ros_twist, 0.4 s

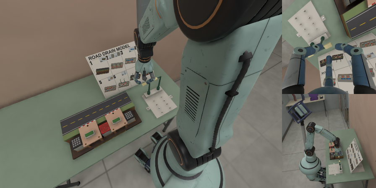R 323 -138 205, 0 0 -100, 96 29 0, 38, tips 0 -27 146, 23 14 146, -23 13 146. Base. Camera 27 162 704, 40 -37 -84, -68 -73 0

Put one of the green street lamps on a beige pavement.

twist: {linear: {x: 0.001, y: -0.001, z: -0.014}, angular: {x: 0.00, y: 0.00, z: -0.02}}
gripper: {position: 0.038}
thumb: {thumb_x: 0.000, thumb_y: 0.000, thumb_z: 0.000}
index: {index_x: 0.000, index_y: 0.000, index_z: 0.000}
middle: {middle_x: 0.000, middle_y: 0.000, middle_z: 0.000}
cmd_vel: {linear: {x: 0.000, y: 0.000}, angular: {z: 0.000}}
